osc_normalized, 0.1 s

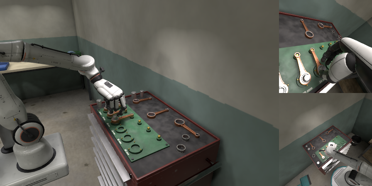R 476 -18 77, 1 0 -100, 62 -78 1, 29, tips 21 41 177, 34 91 178, 9 91 178, -14 57 92, -30 55 84. Base. Camera 197 -810 562, 44 80 -41, 87 -48 -1

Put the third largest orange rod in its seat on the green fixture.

[0.101, 0.062, 0.004, 0.006, 0.001, -0.077, 0.58, 0.000, 0.000, 0.000, 0.000, 0.000, 0.000, 0.000, 0.000, 0.000, 0.000, 0.000, 0.000, 0.000, 0.000, 0.000, 0.000, 0.000, 0.000]
